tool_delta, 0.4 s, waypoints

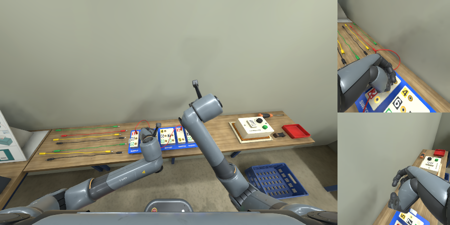R 134 394 416, -40 71 58, 89 16 42, 7, tips 17 30 107, 25 63 109, 6 44 75, -13 40 66. L -86 563 361, 39 70 60, 90 -17 -39, 0, tips 13 -57 101, 23 -35 99, 6 -45 64, -14 -43 56. Base. Head 0 48. Camera 625, 0 74 67, 100 0 0

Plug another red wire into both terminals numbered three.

Rt500500500i500501500m500500500r500500499 L500500500t508489491i499508493m500500500r500500500
